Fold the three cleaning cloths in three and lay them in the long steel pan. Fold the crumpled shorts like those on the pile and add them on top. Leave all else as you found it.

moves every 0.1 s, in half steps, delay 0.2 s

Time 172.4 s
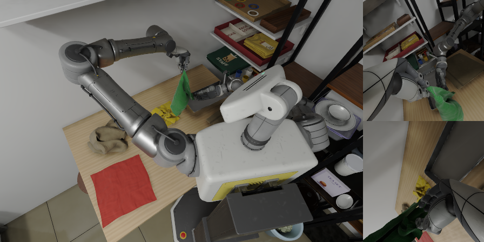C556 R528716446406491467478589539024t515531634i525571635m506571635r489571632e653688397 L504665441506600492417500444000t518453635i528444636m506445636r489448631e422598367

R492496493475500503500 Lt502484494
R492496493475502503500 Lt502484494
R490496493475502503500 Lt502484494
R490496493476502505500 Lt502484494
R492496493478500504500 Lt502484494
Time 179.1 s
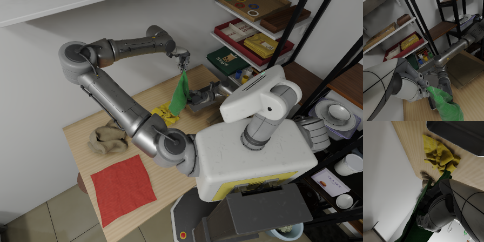C556 R510713444427435480436576488016t516536633i524569635m506568635r489565632e623710390 L503665441506600492417500444000t518453635i528444636m506445636r489448631e422598367

Ri501500500 Lt502484494
Rm500499500r500499500 Lt502484494
R500496497 Lt502484494
R498492497 Lt502484494
R496490498 Lt502484494
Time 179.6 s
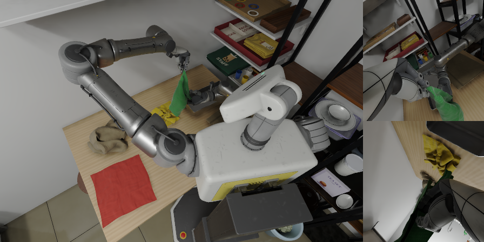C556 R510713444427435480436576488018t516534634i525568635m506568635r489564632e623710390 L503665441506600492417500444000t518453635i528444636m506445636r489448631e422598367

R496490495 Lt502484494
R496492495 Lt502484494
Lt502484494
Rt499497500i500502500m500503500r500507500 Lt502484494
Lt502484494
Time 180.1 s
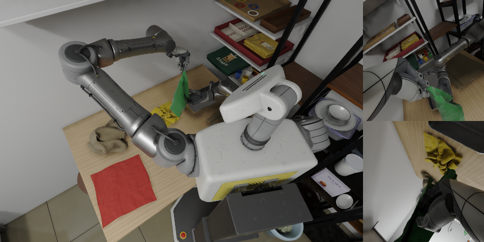C556 R509711444427435480436576488018t516534634i525568635m506567635r489563632e623710390 L503665441506600492417500444000t518453635i528444636m506445636r489448631e422598367

Rr500507500 Lt502484494
Rt500503500i500499500m500497500r500496500 Lt502484494
Rt501506500i500496500m500495500 Lt502484494
Rm500495500 Lt502484494
Rt501505500i500496500m500495500r500494500 Lt502484494
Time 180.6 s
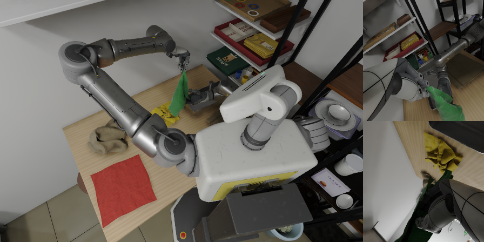C556 R509711444427435480436576488023t515531634i525570635m506570635r489570632e623710390 L503665441506600492417500444000t518453635i528444636m506445636r489448631e422598367

Rt501504500i500496500m500495500r500495500 Lt502484494
Rt501504500i500496500m500495500r500494500 Lt502484494
Rt501504500i500496500m500495500r500494500 Lt502484494
Rt501504500i500496500m500495500r500494500 Lt502484494
Rt501504500i500496500m500495500r500494500 Lt502484494
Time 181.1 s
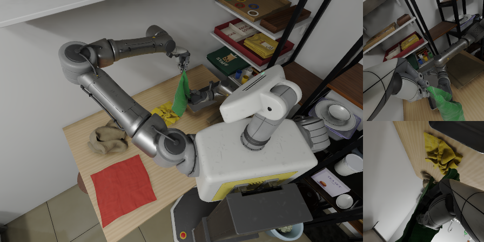C556 R509711444427435480436576488008t517539634i525564635m506562635r489561632e623710390 L503665441506600492417500444000t518453635i528444636m506445636r489448631e422598367

Rt501504500i500495500m500494500r500495499 Lt502484494
Rt501505500i500495500m500494499 Lt502484494
Rt501506500i499495500m500494499 Lt502484494
Rt501505499i499494499 Lt502484494
Rt501506498i499496499m500496498 Lt502484494
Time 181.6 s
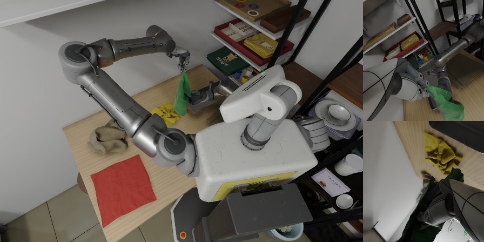C556 R509711444427435480436576488000t517542635i525558636m506556637r489551631e623710390 L503665441506600492417500444000t518453635i528444636m506445636r489448631e422598367

Rt502512496i499495498m500494497 Lt502484494
Rt502518494i498493497m499493496 Lt502484494
Rt503521493i498491496m499492496 Lt502484494
Rt503521493 Lt502484494
Rt503521493 Lt502484494
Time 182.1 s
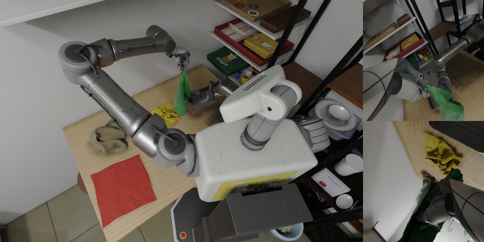C556 R509711444427435480436576488000t517542636i525556636m507555637r489551631e623710390 L503665441506600492417500444000t518453635i528444636m506445636r489448631e422598367

Rt502521493 Lt502484494
Rt502520493 Lt502484494
Rt502520493 Lt502484494
Rt502520493 Lt502484494
Rt502520493 Lt502484494
Rt502520493 Lt502484494
Rt502520493 Lt502484494
Rt502520493 Lt502484494
R503498498t502520493 Lt502484494
R504498499t502520493 Lt502484494
R507500500t502520493 Lt502484494
R511502502t502520493 Lt502484494
R514504502t502520493 Lt502484494
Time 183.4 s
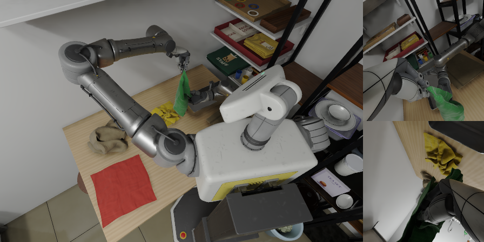C556 R509711444427435480436576488000t517543636i526556636m507556637r489551631e623710390 L503665441506600492417500444000t518453635i528444636m506445636r489448631e422598367

R515504504t502520493e502492509 Lt502484494
R515504504t502520493e502492509 Lt502484494
R515504504t502520493e499496506 Lt502484494
R514504502t502520493 Lt502484494
R515504504t502520493 Lt502484494
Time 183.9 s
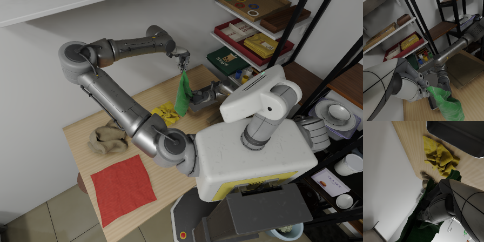C556 R512713445427435480436576488000t517543636i526556636m507556637r489551631e624709391 L503665441506600492417500444000t518453635i528444636m506445636r489448631e422598367

R515504504t502520493 Lt502484494
R515506504t502520493 Lt502484494
R515504504t502520493 Lt502484494
R514504502t502520493 Lt502484494
R514504502t502520493 Lt502484494
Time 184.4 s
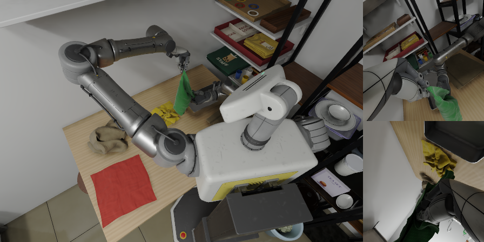C556 R516714446427435480436576488000t517543636i526556636m507556637r489551631e625709390 L503665441506600492417500444000t518453635i528444636m506445636r489448631e422598367

R511502502t502520493 Lt502484494
R508500501t502520493 Lt502484494
Rt502520493 Lt502484494
Rt502520493 Lt502484494
Rt502520493 Lt502484494
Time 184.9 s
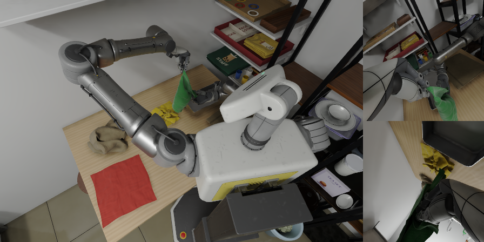C556 R518716447427435480436576488000t517543636i526555636m507556637r489551631e626709390 L504665441506600492417500444000t518453635i528444636m506445636r489448631e422598367

Rt502520493 Lt502484494
Rt502520493 Lt502484494
Rt502520493 Lt502484494
Rt502520493 Lt502484494
Rt502520493 Lt502484494
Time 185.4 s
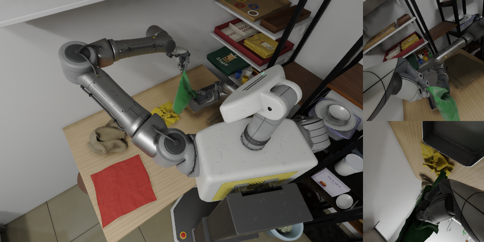C556 R518716447427435480436576488000t517543636i526555636m507556637r489551631e626709390 L504665441506600492417500444000t518453635i528444636m506445636r489448631e422598367

Rt502520493 Lt502484494
Rt502520493 Lt502484494
R503500498t502520493 Lt502484494
R506504498t502520493 Lt502484494
R509506498t502520493 Lt502484494
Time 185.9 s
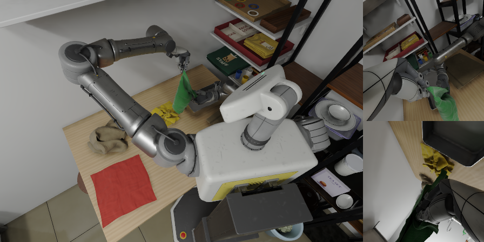C556 R518716447427435480436576488000t517543636i526555636m507556637r489551631e626709390 L504665441506600492417500444000t518453635i528444636m506445636r489448631e422598367

R509506498t502520493 Lt502484494
R510508500t502520493 Lt502484494
R510510500t502520493 Lt502484494
R512510499t502520493 Lt502484494
R513510501t502520493 Lt502484494
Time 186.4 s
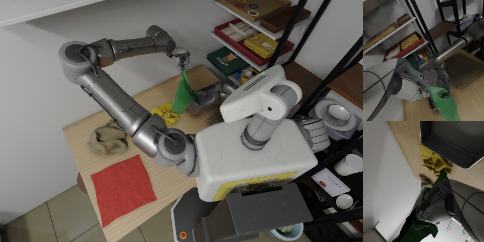C556 R520717448427435480436576488000t517543636i526555636m507556637r489551631e626709390 L504665441506600492417500444000t518453635i528444636m506445636r489448631e422598367

R513512501t502520493 Lt502484494
R513512501t502520493 Lt502484494
R513512501t502520493 Lt502484494
R512508499t502517494 Lt502484494
R510508497t502517494 Lt502484494
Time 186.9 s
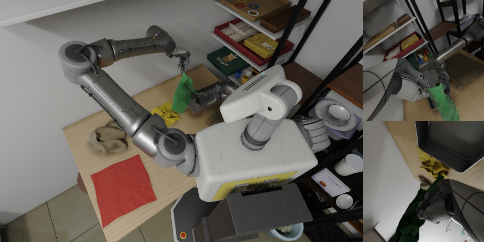C556 R523721448427435480436576488000t518546635i525555635m506552636r489551631e626709389 L504665441506600492417500444000t518453635i528444636m506445636r489448631e422598367

R509508498t502516494 Lt502484494
R510508500t502516494 Lt502484494
R510508500t502516494 Lt502484494
R507506500t502516494 Lt502484494
R506504498t500499499i499499500m500502499r500504500 Lt502484494
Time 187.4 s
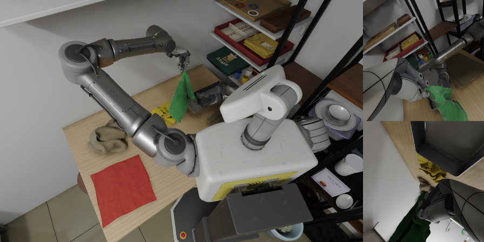C556 R525723449427435480436576488000t518547635i525555635m506552636r489551631e626710389 L504665441506600492417500444000t518453635i528444636m506445636r489448631e422598367

R503500498i499500500 Lt502484494
Ri499500500 Lt502484494
Rt501504499i500498500 Lt502484494
Rt501506499i500497499m500499500 Lt502484494
Lt502484494
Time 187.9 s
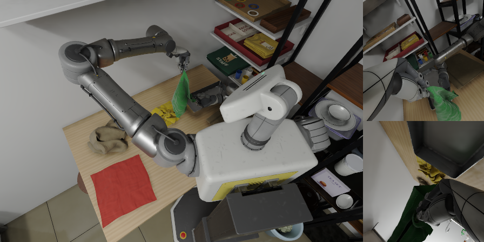C556 R526725449427435480436576488000t517544634i525556636m506554635r489555631e626710389 L504665441506600492417500444000t518453635i528444636m506445636r489448631e422598367

Rt501503499i499498499m500499500 Lt502484494
Rt500502499 Lt502484494
Lt502484494
Rt501503499 Lt502484494
Rt501504499 Lt502484494
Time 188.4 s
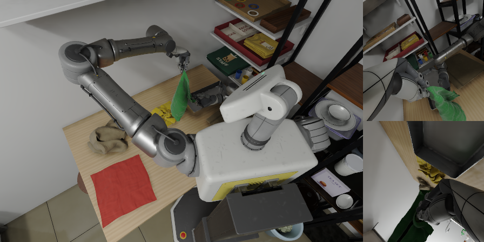C556 R526725449427435480436576488000t518545635i525556636m506554635r489555631e626710389 L504665441506600492417500444000t518453635i528444636m506445636r489448631e422598367

Ri500497499 Lt502484494
Lt502484494
Lt502484494
Ri499497499 Lt502484494
Lt502484494
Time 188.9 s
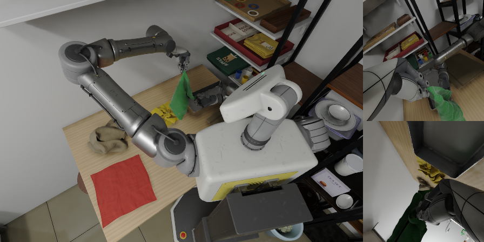C556 R526725449427435480436576488000t518545635i526556636m506554635r489555631e626710389 L504665441506600492417500444000t518453635i528444636m506445636r489448631e422598367

Lt502484494
Lt502484494
Lt502484494
Lt502484494
Lt502484494
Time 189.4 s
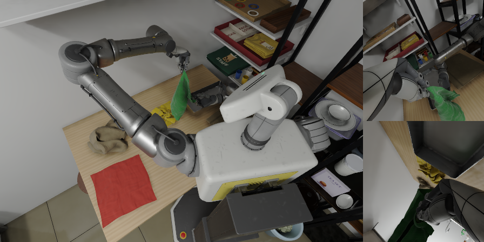C556 R526725449427435480436576488000t518545635i525556636m506554635r489555631e626710389 L504665441506600492417500444000t518453635i528444636m506445636r489448631e422598367

Lt502484494
Lt502484494
Lt502484494
Lt502484494
Lt502484494
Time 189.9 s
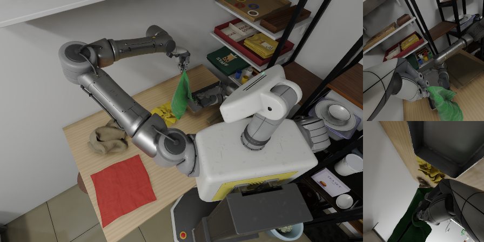C556 R526725449427435480436576488000t518545635i525556636m506554635r489555631e626710389 L504665441506600492417500444000t518453635i528444636m506445636r489448631e422598367

Lt502484494
Lt502484494
Lt502484494
Lt502484494
Rt501503499i499498499 Lt502484494
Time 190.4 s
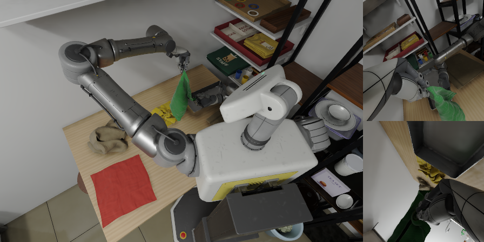C556 R526725449427435480436576488000t518545635i525556636m506554635r489555631e626710389 L504665441506600492417500444000t518453635i528444636m506445636r489448631e422598367

Lt502484494
Lt502484494
Ri500497499 Lt502484494
Rt501504499 Lt502484494
Lt502484494
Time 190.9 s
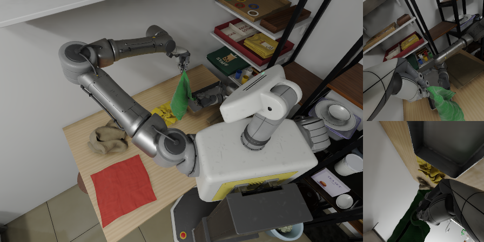C556 R526725449427435480436576488000t518545634i525556636m506554635r489555631e626710389 L504665441506600492417500444000t518453635i528444636m506445636r489448631e422598367

Ri499497499 Lt502484494
Lt502484494
Lt502484494
Lt502484494
Lt502484494
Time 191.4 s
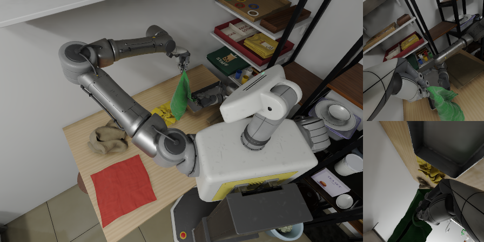C556 R526725449427435480436576488000t518546635i525556636m506554635r489555631e626710389 L504665441506600492417500444000t518453635i528444636m506445636r489448631e422598367

Lt502484494
Lt502484494
Rt501503499 Lt502484494
Lt502484494
Lt502484494
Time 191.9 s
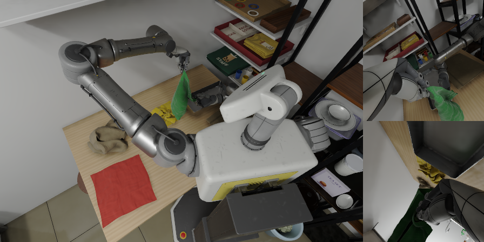C556 R526725449427435480436576488000t518546635i525556636m506554635r489555631e626710389 L504665441506600492417500444000t518453635i528444636m506445636r489448631e422598367

Lt502484494
Lt502484494
Lt502484494
Lt502484494
Lt502484494
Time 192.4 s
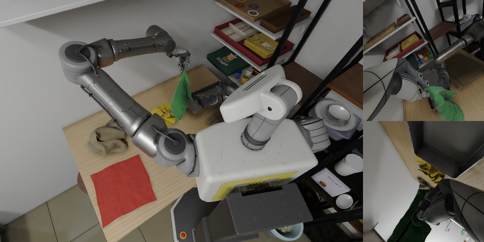C556 R526725449427435480436576488000t518545635i525556636m506554635r489555631e626710389 L504665441506600492417500444000t518453635i528444636m506445636r489448631e422598367

Lt502484494
Lt502484494
Lt502484494
Lt502484494
Lt502484494
Lt502484494
Lt502484494
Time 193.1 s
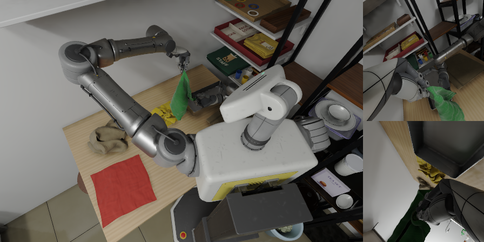C556 R526725449427435480436576488000t518545635i525556636m506554635r489555631e626710389 L504665441506600492417500444000t518453635i528444636m506445636r489448631e422598367

Lt502484494
Lt502484494
Lt502484494
Lt502484494
Lt502484494
Lt502484494
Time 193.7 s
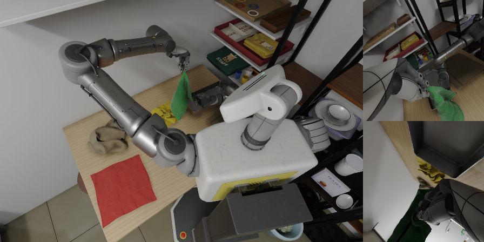C556 R526725449427435480436576488000t518545635i525556636m506554635r489555631e626710389 L504665441506600492417500444000t518453635i528444636m506445636r489448631e422598367

Lt502484494
Lt502484494
Lt502484494
Lt502484494
Lt502484494
Lt502484494
Lt502484494
Lt502484494
Lt502484494
Lt502484494
Lt502484494
Lt502484494
Lt502484494
Lt502484494
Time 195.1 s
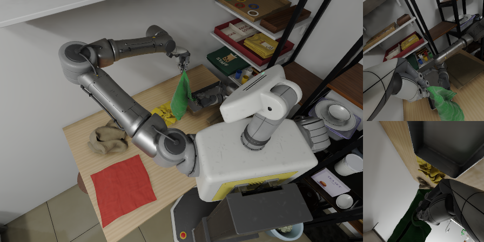C556 R526725449427435480436576488000t518545635i525556636m506554635r489555631e626710389 L504665441506600492417500444000t518453635i528444636m506445636r489448631e422598367

Lt502484494
R504498499503500498500t500499500i500501500m500503500r500504501 Lt502484494
R506498501507502492500t498489500i502513501m500509500r500513501 Lt502484494
R508498504513504488500t497482500i500517500m500519500r500517501 Lt502484494
R511500504517504483500t497483500i499516500r500512499 Lt502484494
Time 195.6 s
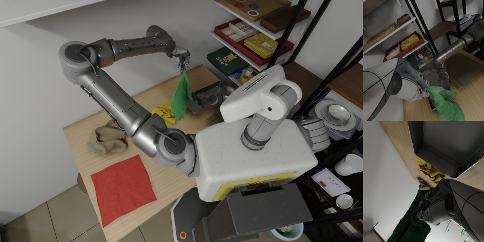C556 R526725449426436480436576489000t518545635i525556636m506555635r489556631e627710389 L504665441506600492417500444000t518453635i528444636m506445636r489448631e422598367

R513500508520506480500m500512500r500510499 Lt502484494
R514500509522506479500 Lt502484494
R512498509522506479500 Lt502484494
R510498507522506479500 Lt502484494
R510498507523506481500 Lt502484494
